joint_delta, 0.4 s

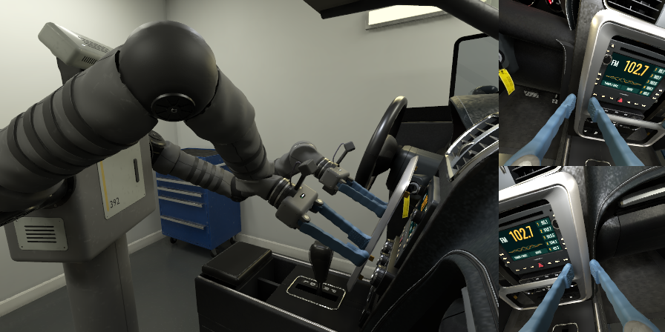R joints 116 16 -125 113 -163 104 102, 627 -120 1058, 80 -33 -50, -44 -89 -12, 34. L joints 53 27 -39 96 -157 71 1, 737 90 1061, 74 -46 -49, -46 -88 12, 26. Camera 485 -606 1312, -12 98 -19, 99 11 -4

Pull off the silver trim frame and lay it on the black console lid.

R513505519498532501478466 L524506490512489543512474
